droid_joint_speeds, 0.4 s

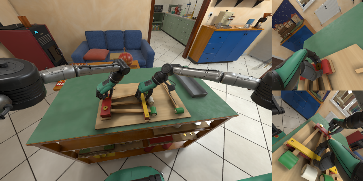R joints 92 51 -100 94 122 -52 -63, 491 -114 56, 0 6 -100, -1 100 6, 18, tips 15 30 124, 24 63 125, 6 63 125, -10 43 56, -22 42 51. L joints 98 10 -107 68 82 -111 158, 534 107 65, 0 4 -100, 20 -98 -4, 24, tips 15 -26 125, 24 -65 125, 6 -65 125, -10 -40 66, -21 -39 59. Torso joints 231. Base. Head -8 37. Camera 146 -12 485, 70 -11 -71, -14 -99 2

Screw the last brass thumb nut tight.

[0.00, 0.00, 0.00, 0.00, 0.00, 0.00, 0.00, 0.97, 0.000, 0.000, 0.000, 0.000, 0.000, 0.000, 0.000, 0.000, 0.000, 0.000, 0.000, 0.000, 0.000, 0.000, 0.000, 0.31, 0.39, -0.28, 1.02, -0.58, 0.62, -0.91, 0.95, 0.002, -0.039, -0.007, -0.002, 0.009, -0.002, 0.000, 0.007, -0.004, 0.000, 0.000, -0.007, 0.001, 0.000, -0.008, -0.001, 0.000, 0.000, 0.000, 0.00, 0.00]
